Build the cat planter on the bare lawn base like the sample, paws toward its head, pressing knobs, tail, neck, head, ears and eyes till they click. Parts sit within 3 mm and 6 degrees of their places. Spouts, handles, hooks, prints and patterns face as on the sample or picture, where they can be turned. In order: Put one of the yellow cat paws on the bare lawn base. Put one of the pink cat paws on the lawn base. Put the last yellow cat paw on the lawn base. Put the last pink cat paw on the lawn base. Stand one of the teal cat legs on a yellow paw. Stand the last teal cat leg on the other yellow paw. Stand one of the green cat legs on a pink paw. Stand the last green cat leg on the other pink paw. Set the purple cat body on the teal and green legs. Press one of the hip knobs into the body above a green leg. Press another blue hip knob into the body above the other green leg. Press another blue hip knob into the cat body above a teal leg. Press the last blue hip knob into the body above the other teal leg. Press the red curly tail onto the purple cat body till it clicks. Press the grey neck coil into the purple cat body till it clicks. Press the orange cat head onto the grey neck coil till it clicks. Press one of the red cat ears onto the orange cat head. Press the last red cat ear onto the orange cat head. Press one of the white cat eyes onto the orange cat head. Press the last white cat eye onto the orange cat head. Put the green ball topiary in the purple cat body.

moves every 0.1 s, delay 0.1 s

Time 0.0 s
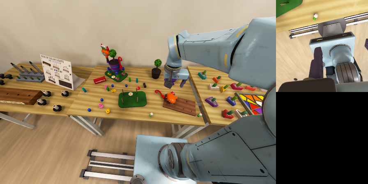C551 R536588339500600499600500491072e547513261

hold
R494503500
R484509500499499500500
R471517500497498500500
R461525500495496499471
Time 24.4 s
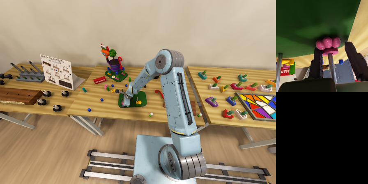C551 R465666362450586496506499400039e531554342

R511478503
R513464501500499500500
R510453502500498500504
R499449508500494500500
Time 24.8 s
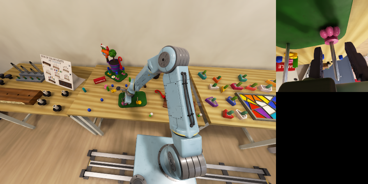C551 R469657363450586496507499400039e534547336

R487453516500490500500
R475466526500488500500
R467478533500488500500
R464490538500488500500
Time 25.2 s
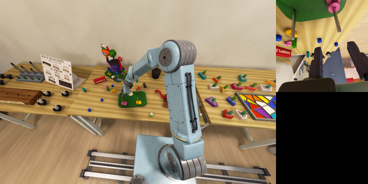C551 R464637370451586489519499402043e530540328

R464497538500489500500
R466503535501489500500
R468508533501490500500
R472513529501491500500
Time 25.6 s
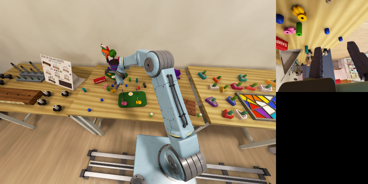C551 R449635386454586481536499407043e518555338

R476519525500491500500
R479524522500491500500
R482532516501492501500
R485541508502491501500
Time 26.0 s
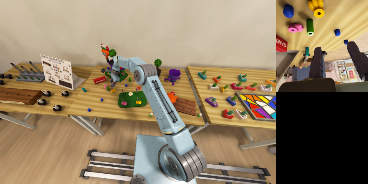C551 R438643397457587474549498413043e507577346

R488540502501492501500
R492530498500496500500
R496517496
hold
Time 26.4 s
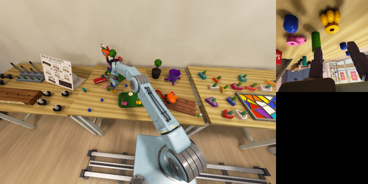C551 R433659399459586471558500418043e500595349

hold
hold
R500501500
R502507499
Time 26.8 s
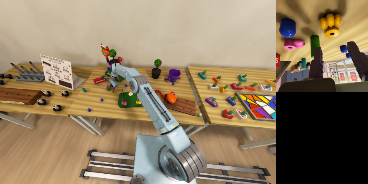C551 R433660398459587471558500418043e500595349

R503513497
R503516497
R502515497
R502513498
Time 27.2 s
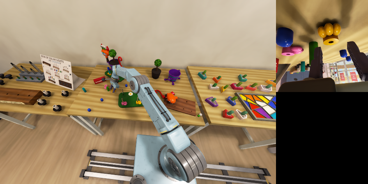C551 R434665397459587471558500418043e501596350

R502509498
R502505499
hold
R500500500
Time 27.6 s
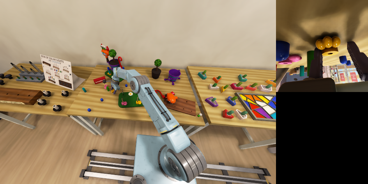C551 R435669396459587471558500418043e502596350

R500500500500499500477
hold
hold
hold
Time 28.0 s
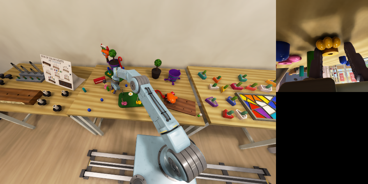C551 R435669396459587471558500419032e502597350

hold
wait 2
R500500500500500500490
hold
hold
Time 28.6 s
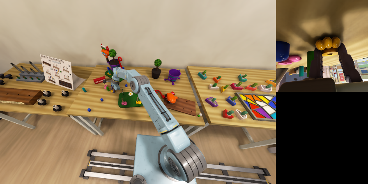C551 R435669396459587471559500419026e501597350

hold
hold
R500488500
R502476499500501500500
R513464498500504500500
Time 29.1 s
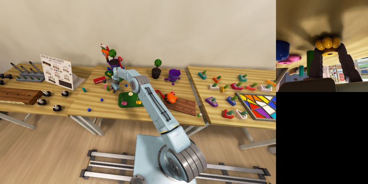C551 R435668396459586470559500419026e502595350

R524459497499507500500e527450496
R532457496499509500500e533446493
R535459495500511500500e534446489
R539464494500512500500
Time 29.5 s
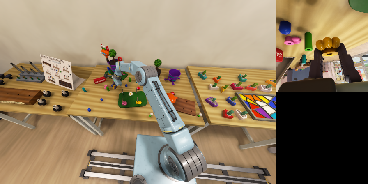C551 R444651395457586474550499414026e511576348

R544469493499513500500
R548477493499513500500
R550483492499512500500
R552489492499512500500
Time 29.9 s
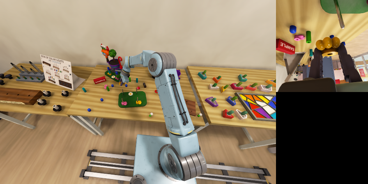C551 R462637392453586483533499406026e527555341

R552494492500512500500
R550502492500511499500
R545509492499510499500
R530515495499507500500
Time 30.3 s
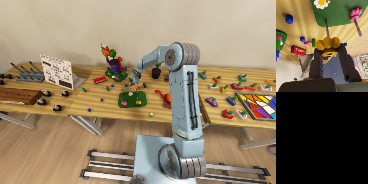C551 R485635389450586491516499401026e540543334

R515517498
R505512500
hold
hold
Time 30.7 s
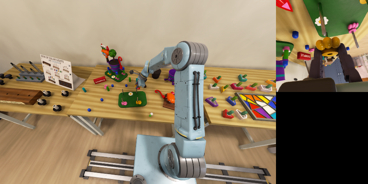C551 R493641388450586494509498400026e545543334

hold
R500506501501501499500
R501512503502501499500
R500513503
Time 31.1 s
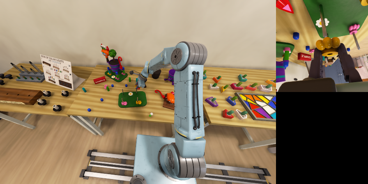C551 R493642388451587495509499400026e545544334

R501510501501500500500
R500510499
R500513500
R500520500
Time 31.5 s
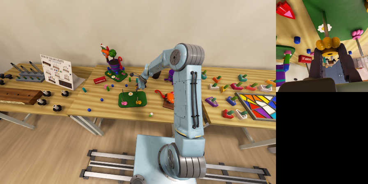C551 R493647389451587496509501400026e545546337

R500525500
R500529500
R500528500
R500523500
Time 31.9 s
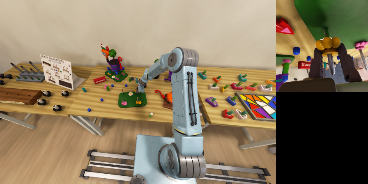C551 R493659389451587496509500400026e545552342

R500517500
R500512499
R500507499
R500504499
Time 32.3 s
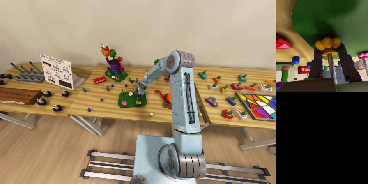C551 R493666388451587496508501400026e546558346

hold
hold
R500500500
hold
hold
hold
R500500500500500500513
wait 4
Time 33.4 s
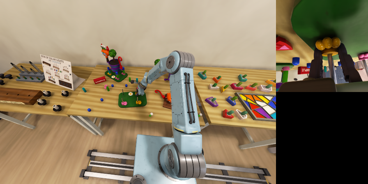C551 R493666388451587496508500400026e546558346

hold
hold
hold
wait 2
R499500502
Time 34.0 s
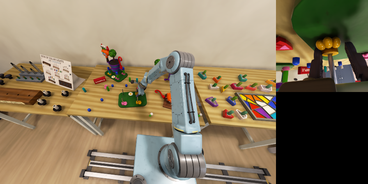C551 R493666389451587496508500400039e546558346

R500499505
R505492505
R509482502
R511468500
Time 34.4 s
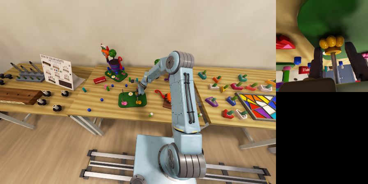C551 R494665390451587496508500400039e546558346

R510458501
R504453501
R498456500
R497466499
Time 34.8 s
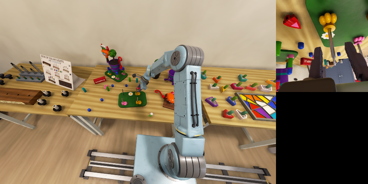C551 R498648390451587496508501400039e547547338

R498477500
R499489500
hold
R500500500
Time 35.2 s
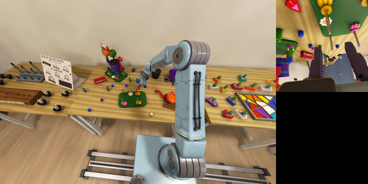C551 R497637390451587496509501400039e545542332

hold
B500501500
B500508500
B500521500
B500536500
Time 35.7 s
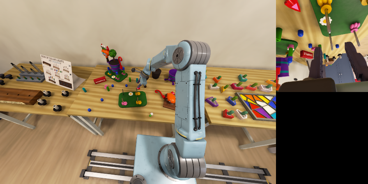C551 R497637390451587496509500400039e545542332

B499548500
B499554500
B500555500
B500551500
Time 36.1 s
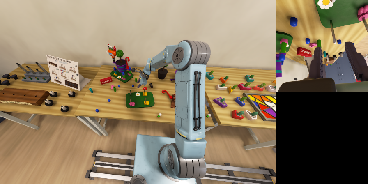C551 R497637390451587496509500400039e546542333

B499544499
B499531499
B500516500
hold
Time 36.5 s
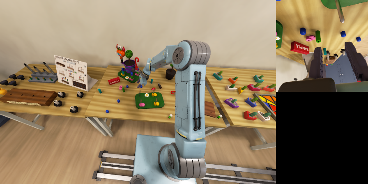C551 R497637390451587496509500400039e546542332

hold
hold
hold
hold
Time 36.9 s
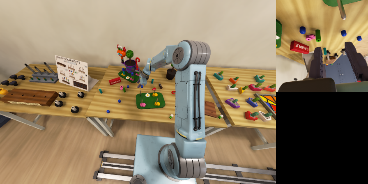C551 R497637390451587496509500400039e545542332

R494502504500504500500
R487505507500509500500
R485507508500514500500
R486506509500517500504
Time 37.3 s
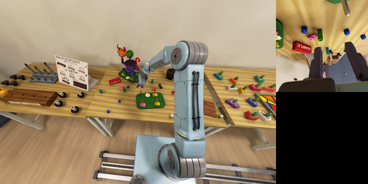C551 R494638392451587499502500400039e543543333

R486506509501519500500
R485507509501519501500
R486507509500519501500
R487507509500518500500
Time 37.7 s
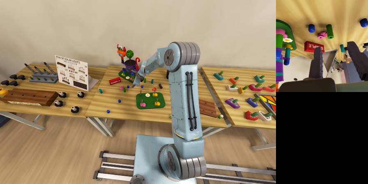C551 R488641396452587513475500403043e537543333

R486507508501518500500
R487507508501518500500
R487507508500519500500
R486507508500519501500
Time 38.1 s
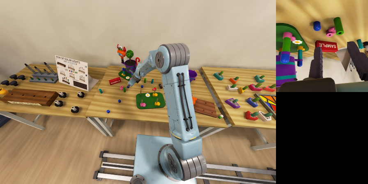C551 R481645400458587527446500416043e525544331

R486507508500518501500
R487506509501518500500
R487506508501518500500
R487507508500519500500
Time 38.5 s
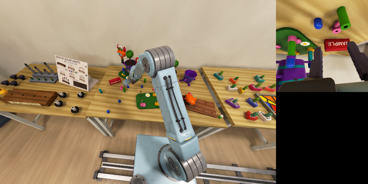C551 R476648403466587536427500431043e515547330

R487507508500519500500
R486507507501518500500
R487508507501518500500
R488509507500518500500
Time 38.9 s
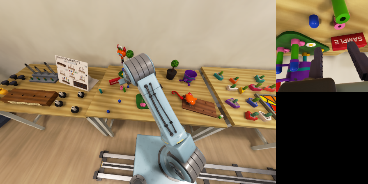C551 R470651406478587544411500455043e498553324

R487510506500518500500
R488511505501517501500
R490514503501513500500
R492516502500507500500e478525493
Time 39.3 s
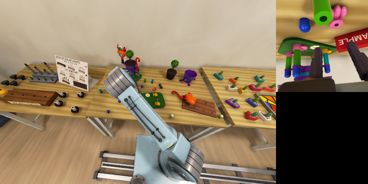C551 R465656409490587549402500480043e480564318

R495511501500503500500
hold
hold
hold
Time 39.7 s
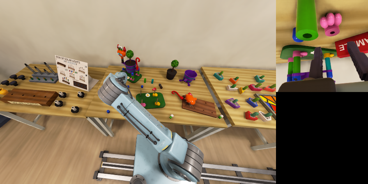C551 R463661410494587550401500488043e473572316

hold
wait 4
R498507499
R495514499500499500500
R494518500
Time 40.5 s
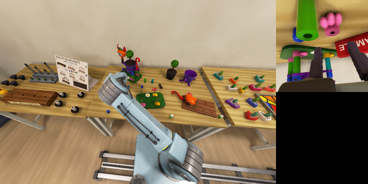C551 R463661409494587550401500487043e473572316

R496517500
R497513499
R497509499
R498505500
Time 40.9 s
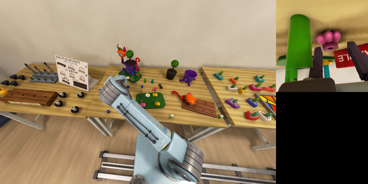C551 R461668409493587549401500487043e472577317

R499502500
hold
R500500500500500500477
hold
hold
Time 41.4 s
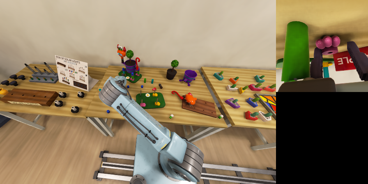C551 R460670409493587550401500487043e472578318

hold
hold
hold
hold
R500500500500500500490
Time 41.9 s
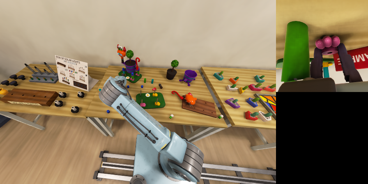C551 R460670409493587550401500487026e472578318

hold
hold
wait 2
R500489500
R500477499500499500500
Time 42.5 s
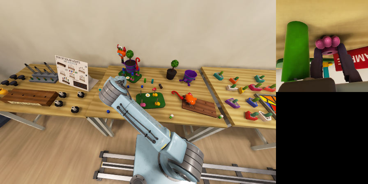C551 R460670409493587550401500487026e472578318

R503469497500494500500
R508469495499489500500
R513474494499486500500
R514481492500483500500
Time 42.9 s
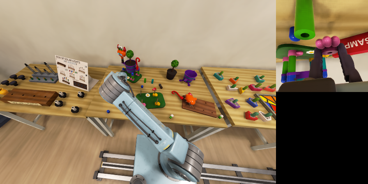C551 R462658408489587549402500478026e477567316

R514484492500482500500
R515484491499482500500e540472511
R516485490499481500500e541475509
R516487490500481500500
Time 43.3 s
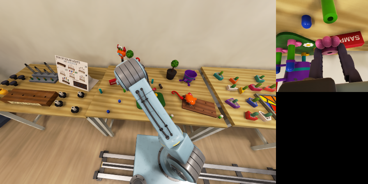C551 R468650404476587544412500453026e494552321

R516487490500482500500
R516488489499482500500
R517489488499481500500
R519489489500481500500
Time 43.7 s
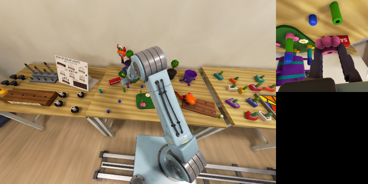C551 R474644400465587536428500430026e511544324

R519489489500482500500
R518491488499482500500
R518491488499482500500
R519492487500481500500
